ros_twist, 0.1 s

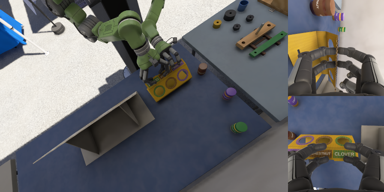R 466 -53 121, 44 5 -90, 9 -100 -1, 38, tips 18 -28 131, 18 26 131, -18 25 131, -18 -26 130. L 458 54 94, 95 3 -31, 30 1 95, 0, tips 18 9 129, 18 -6 126, -18 -6 126, -18 9 128. Base. Camera 755 -153 655, -43 0 -90, 49 84 -23

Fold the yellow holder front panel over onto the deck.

right_twist: {linear: {x: 0.143, y: 0.036, z: -0.079}, angular: {x: -0.07, y: 0.92, z: -0.07}}
right_gripper: {position: 0.036}
right_thumb: {thumb_x: 0.000, thumb_y: 0.000, thumb_z: 0.000}
right_index: {index_x: 0.000, index_y: 0.000, index_z: 0.000}
right_middle: {middle_x: 0.000, middle_y: 0.000, middle_z: 0.000}
right_ring: {ring_x: 0.000, ring_y: 0.000, ring_z: 0.000}
left_twist: {linear: {x: 0.003, y: 0.001, z: -0.002}, angular: {x: 0.00, y: 0.00, z: 0.00}}
left_gripper: {position: 0.000}
left_thumb: {thumb_x: 0.000, thumb_y: 0.000, thumb_z: 0.000}
left_index: {index_x: 0.000, index_y: 0.000, index_z: 0.000}
left_middle: {middle_x: 0.000, middle_y: 0.000, middle_z: 0.000}
left_ring: {ring_x: 0.000, ring_y: 0.000, ring_z: 0.000}
cmd_vel: {linear: {x: 0.000, y: 0.000}, angular: {z: 0.00}}
